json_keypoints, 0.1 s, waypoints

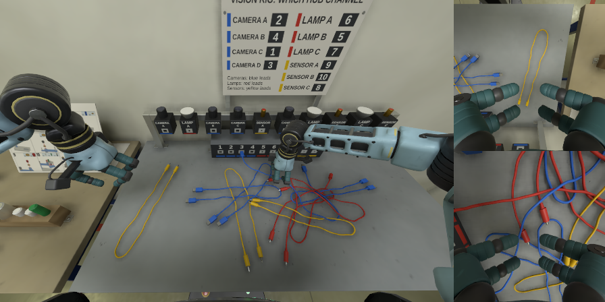R 482 -203 58, 0 0 -100, -99 13 0, 25, tips 19 -21 109, 19 20 109, -19 20 109, -19 -21 109. L 345 287 237, -1 0 -100, 0 100 0, 25, tips 19 21 109, 19 -21 109, -19 -21 109, -19 21 109. Base. Head 0 47. Camera 133 1 575, 68 0 -73, 0 -100 0
{"right": {"points": [482.0, -202.4, 178.1, 504.8, -205.7, 58.2, 459.8, -199.9, 58.0], "thumb": [18.6, -21.1, 109.4], "index": [18.6, 20.4, 109.2], "middle": [-18.6, 20.4, 109.1], "ring": [-18.6, -20.9, 108.8]}, "left": {"points": [346.1, 287.1, 356.6, 345.4, 309.6, 236.5, 345.3, 264.3, 236.6], "thumb": [18.6, 20.9, 108.6], "index": [18.6, -20.6, 108.8], "middle": [-18.6, -20.6, 108.8], "ring": [-18.6, 20.5, 109.2]}, "base": [0.0, 0.0, 0.000], "head": [0.000, 0.815]}

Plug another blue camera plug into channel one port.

{"right": {"points": [451.9, -102.2, 208.1, 475.5, -103.4, 88.2, 429.1, -102.2, 88.0], "thumb": [18.6, -21.1, 109.3], "index": [18.6, 20.5, 109.1], "middle": [-18.6, 20.2, 108.9], "ring": [-18.6, -21.0, 109.3]}, "left": {"points": [346.1, 287.3, 357.0, 345.4, 309.6, 237.0, 345.3, 264.6, 237.0], "thumb": [18.6, 21.0, 108.7], "index": [18.6, -20.6, 108.6], "middle": [-18.6, -20.6, 108.6], "ring": [-18.6, 20.5, 108.6]}, "base": [0.0, -0.1, -0.001], "head": [0.005, 0.814]}
